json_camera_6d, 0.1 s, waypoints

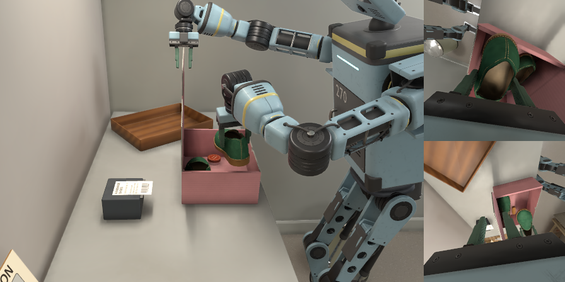R -108 -292 1457, -1 100 4, 100 1 6, 36. L 72 0 1203, 1 78 62, -98 14 -17, 71. Base. Camera 713, 4 -90 -43
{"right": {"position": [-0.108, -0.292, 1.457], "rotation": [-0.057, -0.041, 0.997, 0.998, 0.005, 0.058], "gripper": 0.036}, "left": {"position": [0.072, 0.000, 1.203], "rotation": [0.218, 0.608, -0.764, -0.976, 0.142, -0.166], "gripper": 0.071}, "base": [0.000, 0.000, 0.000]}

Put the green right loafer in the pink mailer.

{"right": {"position": [-0.107, -0.292, 1.456], "rotation": [-0.058, -0.041, 0.997, 0.998, 0.005, 0.058], "gripper": 0.036}, "left": {"position": [0.072, -0.017, 1.236], "rotation": [0.084, 0.626, -0.775, -0.996, 0.085, -0.039], "gripper": 0.058}, "base": [0.000, 0.000, 0.000]}
